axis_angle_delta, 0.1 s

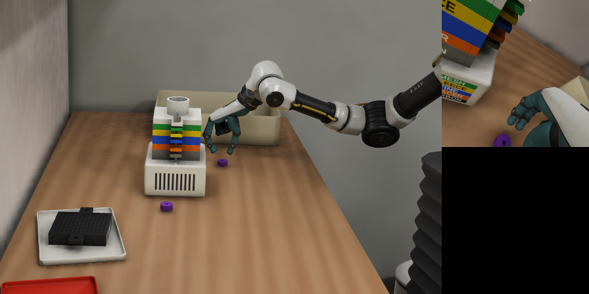R 515 -506 49, 0 0 -100, 86 -51 0, 27, tips 14 25 124, 23 67 125, 6 68 125, -10 42 58, -22 41 52. Base. Camera 948 1258 623, -23 -93 -30, -97 22 5

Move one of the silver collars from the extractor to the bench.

position: 1.9 0.8 5.2; gripper: 2.6; thumb: 0.0 0.1 0.0; index: 0.0 0.1 0.0; middle: 0.0 0.0 0.0; ring: 0.0 -0.1 0.6; little: 0.1 -0.1 0.6
base: 0.0 0.0 0.0
